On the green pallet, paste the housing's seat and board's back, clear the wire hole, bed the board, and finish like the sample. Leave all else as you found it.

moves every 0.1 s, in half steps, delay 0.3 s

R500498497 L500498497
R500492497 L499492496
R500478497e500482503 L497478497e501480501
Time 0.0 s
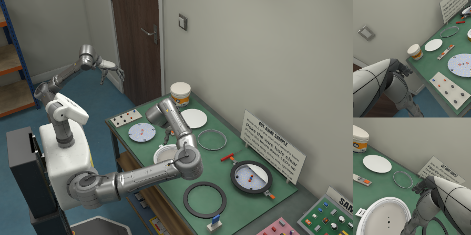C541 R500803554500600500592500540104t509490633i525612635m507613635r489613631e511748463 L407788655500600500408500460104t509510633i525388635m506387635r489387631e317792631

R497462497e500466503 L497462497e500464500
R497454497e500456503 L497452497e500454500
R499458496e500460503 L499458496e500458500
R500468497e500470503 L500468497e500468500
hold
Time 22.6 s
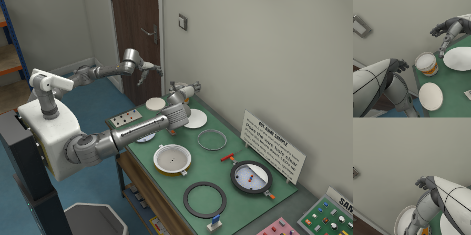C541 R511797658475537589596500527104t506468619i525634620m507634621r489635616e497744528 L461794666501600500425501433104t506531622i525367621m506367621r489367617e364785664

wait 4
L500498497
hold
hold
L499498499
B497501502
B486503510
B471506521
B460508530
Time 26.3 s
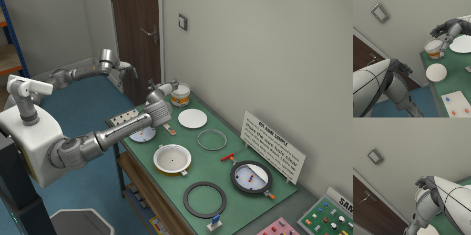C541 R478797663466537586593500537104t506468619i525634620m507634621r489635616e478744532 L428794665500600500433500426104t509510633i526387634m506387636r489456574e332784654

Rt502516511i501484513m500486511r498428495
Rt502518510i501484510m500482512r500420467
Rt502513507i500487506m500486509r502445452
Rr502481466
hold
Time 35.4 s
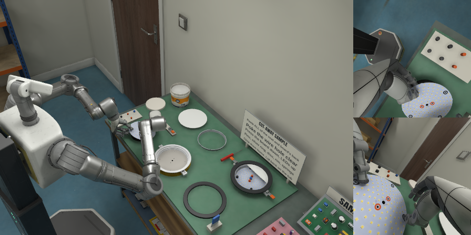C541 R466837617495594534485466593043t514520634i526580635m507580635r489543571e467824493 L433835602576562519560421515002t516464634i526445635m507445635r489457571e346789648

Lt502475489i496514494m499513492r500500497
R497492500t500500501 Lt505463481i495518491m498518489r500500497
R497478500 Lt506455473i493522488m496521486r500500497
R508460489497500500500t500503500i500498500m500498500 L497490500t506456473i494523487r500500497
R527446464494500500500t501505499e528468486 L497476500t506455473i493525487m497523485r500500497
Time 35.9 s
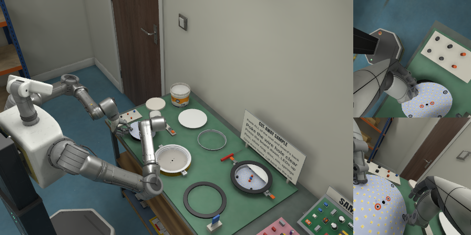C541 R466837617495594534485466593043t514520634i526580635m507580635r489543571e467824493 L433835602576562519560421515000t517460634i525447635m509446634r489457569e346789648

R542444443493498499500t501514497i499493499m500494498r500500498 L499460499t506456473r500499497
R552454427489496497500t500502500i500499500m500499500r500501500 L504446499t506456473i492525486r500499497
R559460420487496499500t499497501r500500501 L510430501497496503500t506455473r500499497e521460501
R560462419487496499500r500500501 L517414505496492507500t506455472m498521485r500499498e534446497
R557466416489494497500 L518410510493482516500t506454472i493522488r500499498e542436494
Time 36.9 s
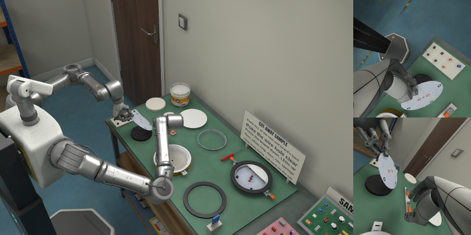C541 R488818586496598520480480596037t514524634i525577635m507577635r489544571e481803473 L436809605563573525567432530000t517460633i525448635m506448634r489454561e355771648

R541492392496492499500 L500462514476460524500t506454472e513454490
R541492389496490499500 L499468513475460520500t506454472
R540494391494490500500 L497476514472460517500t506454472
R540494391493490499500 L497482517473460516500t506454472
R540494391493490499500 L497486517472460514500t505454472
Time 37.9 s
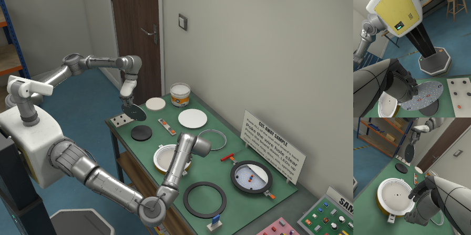C541 R512813529497599511464489593037t514524634i526577635m507577635r489544571e476785435 L436794611513599509538487591000t517460633i525448635m506448634r489453560e360753646

R540494391494492500500 L490504518468462505500t505454472e462544519
R541496389493490499500 L489512517466462500500t505454472e452556520
R541494389493490499500 L487514519463464498500t505454472
R540494388494490497500 L486518520463466495500t505454472
R540496388494492497500 L483524520462466490500t505454472
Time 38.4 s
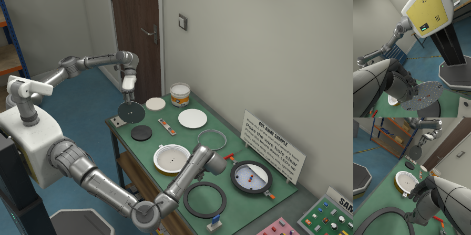C541 R524812500498600507456493590037t514524634i526577635m507577635r489544571e471778425 L434794614507598483503517599000t517460633i525448635m506448634r489453560e352761650

R540496388493492499500 L480530517463466486500t505454472
R539494392493490499500e516464515 L479534519463468483500t504454472
R537496396493490499500e519450521 L479536519463470481500t504454472e426578498
R530494412493494499500e519458524 L478538517462470479500t504454472e426582489
R521496436494496497500e517476522 L479538516462470479500t504454472e430586479
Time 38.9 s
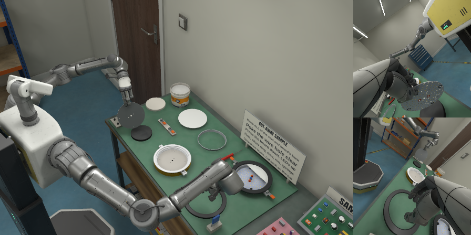C541 R535810471499600504449496586037t514524634i526577635m507577635r489544571e470773423 L432800618523587456477549584000t517460633i525448635m506448634r489453560e334777655

R511498463e513488518 L479540516463470481500t504454472e437600467
R501498484 L480540514463470481500t504454472e444614451
L480540512462470479500t504454472e451622435
L479538510462470479500t504454472e461624420
L482536510467474482500t504454472e471606421
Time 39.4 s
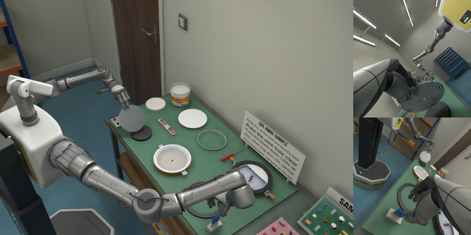C541 R542810454500600501445499583037t514524634i526577635m507577635r489544571e474763427 L428810622552562441468578554000t517460633i525448635m506448634r489453560e314799651

L487528507476480488500t504454472e484572439
L492516503486488492500t504454472
Lt503454472
Lt503454472
L497498500499500499500t503454472
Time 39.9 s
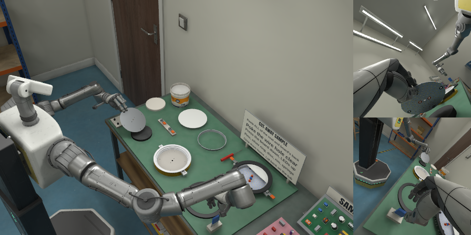C541 R542810454500600500445500583037t514524634i526577635m507577635r489544571e474763427 L425818625573536441472593523000t517460633i525448635m506448634r489453560e303827634

L497498500t503454472
Lt503454472
R497504500 L497502500t503453471
R497518500 L496510499500500497500t503453471
R496540501 L494518500499500496500t503453471e512526476
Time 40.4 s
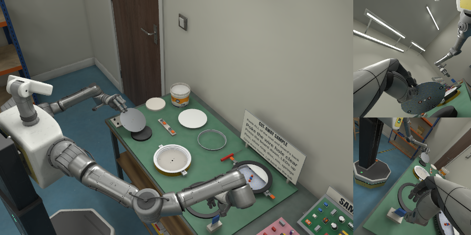C541 R542810454500600500445500583037t514524634i526577635m507577635r489544571e474763427 L425818625574534442473594521000t517460633i525448635m506448634r489453560e303829631

R494560500 L493524501496500496500t503453471e515532467
R496566499 L492526500496500496500t503453471
R497556500 L492522500t503453471
R496540501 L494516500497500497500t503453471
R494530500 L496506501t503453471
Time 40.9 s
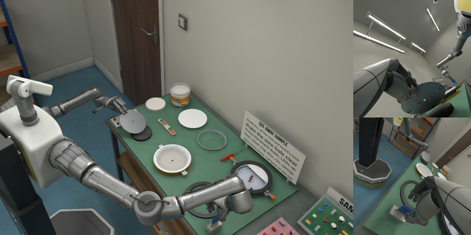C541 R542820454500600500445500583037t514524634i526577635m507577635r489544571e474767427 L424822625575531441475595519000t517460633i525448635m506448634r489453560e304833627

R494520500 Lt503453471
Lt503453471
Lt503453471
R497496500t501503500i500499500m500499500 Lt502453472m498519488
Rt501507500i500495500m500496500 Lt502453472
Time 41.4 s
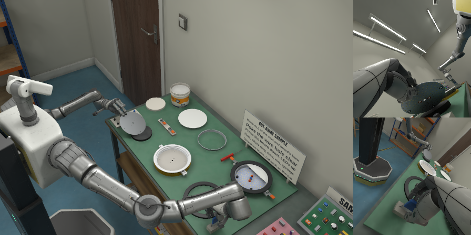C541 R542830454500600500445500583037t514524634i526577635m507577635r489544571e473773428 L424825625575529441477596518000t517460633i525448635m506448634r489453560e305835625

Rm500496500 Lt502453471
Rt501505500i500495500m500496500 Lt502454471m498519487
Rt501504500i500495500m500496500 Lt502454471
Rt501504500i500495500m500496500 Lt502454471
Rt501504500i500495500m500495500 Lt502454472
Rt501504500i500495500m500495500 Lt502454472
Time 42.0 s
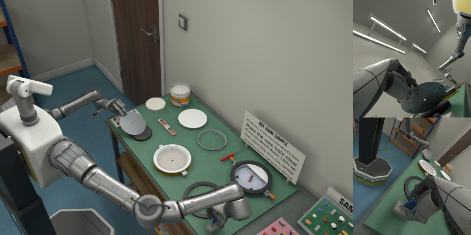C541 R542830455500600500445500583026t515531634i526572635m507573635r489544571e473773428 L424825625575529441477596518000t517460633i525448635m506448634r489453560e305835625

Rt501504500i500495500m500495500 Lt502454472
Rt501504500i500495500m500495500 Lt502454471
Rt501504500i500495500m500495500 Lt502454472
Rt501504500i500494500m500495500 Lt501454472
Rt500500499i500500499m500498500 Lt501454472
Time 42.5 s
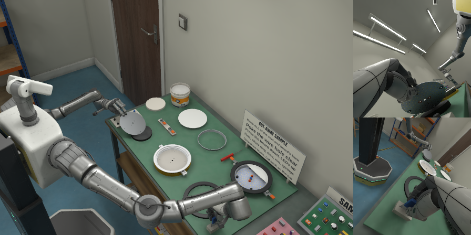C541 R542830455500600500445500583012t516537634i526564635m507566635r489544571e473773428 L424825625575529441477596518000t517460633i525448635m506448634r489453560e305835625

Rt502520493i498490496m500492496r500500498 Lt501454472
Rt505539480i496482491m499484490r500500497 Lt501454472
Rt508550469i494474487m498477486r500500497 Lt501454472
Rt507548469m497477486r500500497 Lt501454472
Rt507548470r500500497 Lt501454472
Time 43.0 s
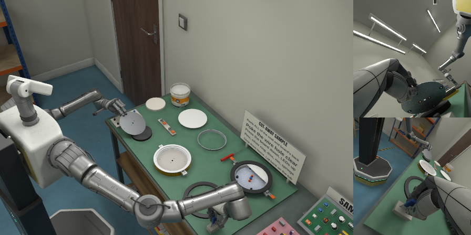C541 R542830455500600500445500583005t517539634i526560635m507561635r489544571e473773428 L424825625575529441477596518000t517460633i525448635m506448634r489453560e305835625

Rt507547470i494473486r500500497 Lt501454472
Rt507547470r500500497 Lt501454472
Rt507547470r500501497 Lt501454472
R497494500t507547470r500501497 Lt501454472
R497482500t507547470 Lt501454472
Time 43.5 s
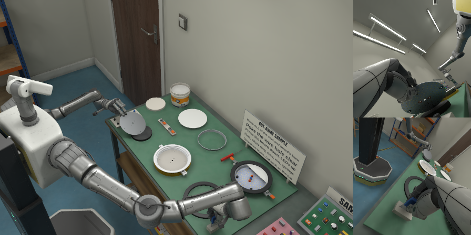C541 R542830455500600500445500583003t517542634i526560635m508561635r489544566e473773428 L424825625575529441477596518000t517460633i525448635m506448634r489453560e305835625

R496468499t507547470r500501498 Lt500454472
R496454499t507547470 Lt500454472
R496444501t507547470r500501499 Lt500454472
R493440518501500501500t507547470r500501499 Lt500454472
R489446543503504500500t507547470 Lt500454472
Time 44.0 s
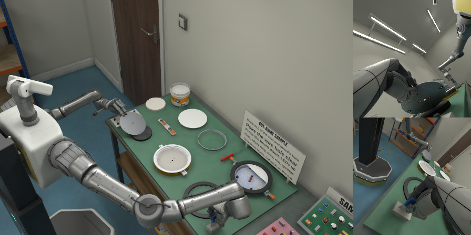C541 R542827455500600500445500583003t517542634i525561635m508561635r489545562e473772427 L424825625575529441477596518000t517460633i525448635m506448634r489453560e305835625

R484462579506508500500t507547470e497488494 Lt500454472
R478476608507512501500t507547471e497500497 Lt500454472
R476484625511512503500t507547471e503510506 Lt500454472
R476486630511514503500t507547470 Lt500454472
R473486633511514503500t507546470m497477485 Lt500454472
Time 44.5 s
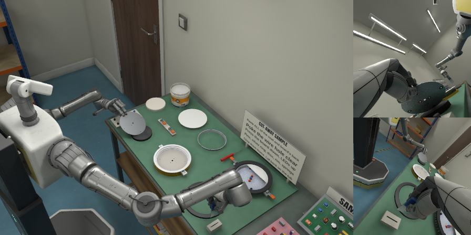C541 R540814464500600502447499585003t517542634i525561636m508561635r489546560e473766426 L424825625575529441477596518000t517460633i525448635m506448634r489453560e305835625

R473486633513514501500t507546470 Lt500454472
R474484632513514501500t507546471 Lt499454472m498519488
R474486632513514501500t506546471 Lt499454472
R473486633513514501500t506546471m498477486e520524539 Lt499454472
R474486632511514500500t506546471 Lt499454472
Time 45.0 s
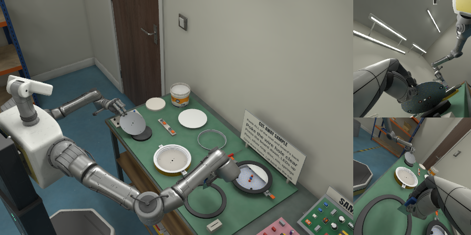C541 R534811498498600509458491590002t517542633i525561636m507561635r489546560e475770429 L424825625575529441477596518000t517460633i525448635m506448634r489453560e305835625

R474484632511514500500t506546471 Lt499454472
R474484632513514501500t506546471 Lt499454472
R473486633513514501500t506546471 Lt499454472
R474486632511514500500t506546471 Lt499454472
R473486633511514500500t506546471 Lt499454472
